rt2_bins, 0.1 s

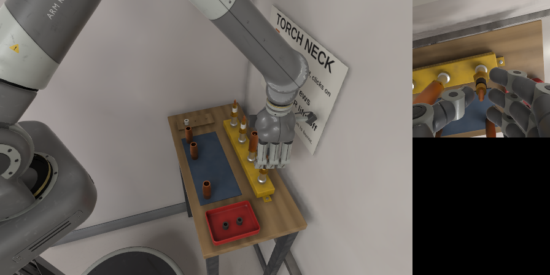R 577 -211 1020, -1 0 -100, -71 -71 0, 18, tips 0 -21 176, 30 19 178, 0 20 178, -30 19 178. Base. Camera 126 -442 1611, 47 50 -73, 71 -71 -3

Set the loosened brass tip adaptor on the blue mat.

0 128 128 128 127 128 85 232 128 130 127 128 128 128 128 127 128 128 127 128 128 128 128
